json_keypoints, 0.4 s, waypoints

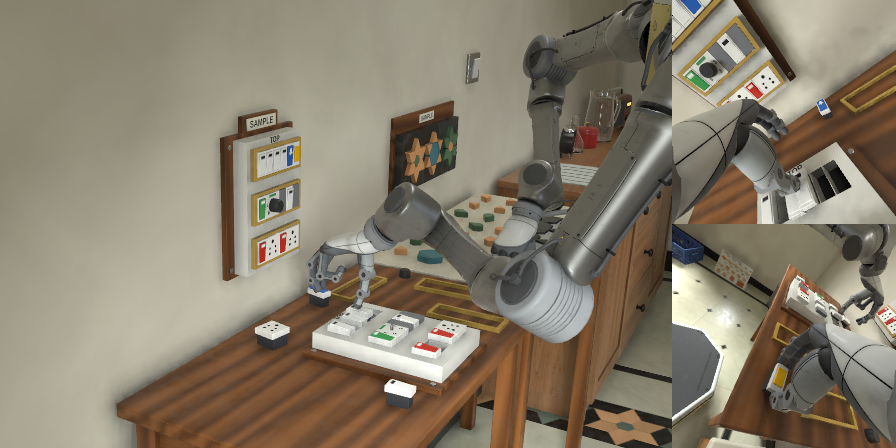R 319 -202 36, 0 0 -100, 42 91 0, 44, tips 13 19 134, 25 78 135, 7 80 135, -11 43 71. L 623 44 86, 16 -4 -99, -95 26 -17, 68, tips 12 -9 134, 26 -93 135, 7 -93 135, -11 -44 71. Camera 269 1413 647, 25 -92 -29, -96 -26 2
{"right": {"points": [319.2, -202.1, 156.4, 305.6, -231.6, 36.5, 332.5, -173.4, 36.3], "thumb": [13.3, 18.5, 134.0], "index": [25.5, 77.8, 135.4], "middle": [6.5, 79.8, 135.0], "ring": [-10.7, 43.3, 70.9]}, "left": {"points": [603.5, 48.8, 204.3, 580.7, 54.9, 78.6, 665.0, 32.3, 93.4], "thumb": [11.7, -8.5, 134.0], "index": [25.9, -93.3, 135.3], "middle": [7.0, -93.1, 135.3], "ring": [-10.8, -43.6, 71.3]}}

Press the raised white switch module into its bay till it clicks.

{"right": {"points": [318.5, -203.0, 169.2, 309.5, -222.4, 49.1, 328.0, -182.5, 49.3], "thumb": [16.2, 50.9, 125.3], "index": [24.4, 62.0, 131.3], "middle": [6.2, 63.0, 129.8], "ring": [-10.7, 43.4, 66.1]}, "left": {"points": [603.2, 48.4, 182.6, 580.9, 54.3, 56.8, 665.1, 31.7, 71.9], "thumb": [11.6, -8.8, 134.0], "index": [25.9, -93.5, 135.3], "middle": [6.8, -93.4, 135.4], "ring": [-10.7, -43.6, 71.5]}}
